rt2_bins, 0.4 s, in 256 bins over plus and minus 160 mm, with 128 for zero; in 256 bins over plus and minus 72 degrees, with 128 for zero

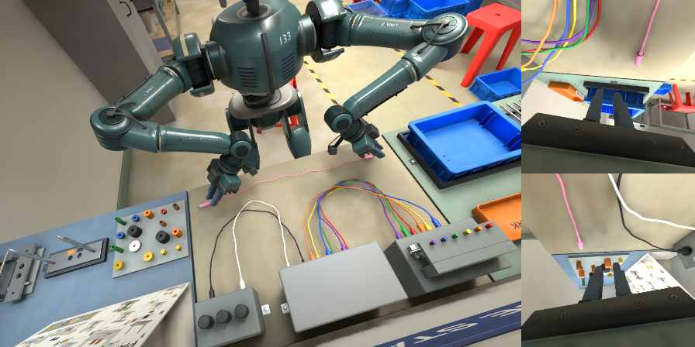R 388 -278 905, 23 -64 -73, 94 34 0, 19. L 392 273 905, 23 66 -71, -95 31 -2, 19. Base. Camera 781 -130 1538, -57 3 -82, 25 96 -14

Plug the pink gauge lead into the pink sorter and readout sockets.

0 97 98 99 127 128 106 211 97 132 96 128 128 150 211 128 128 128
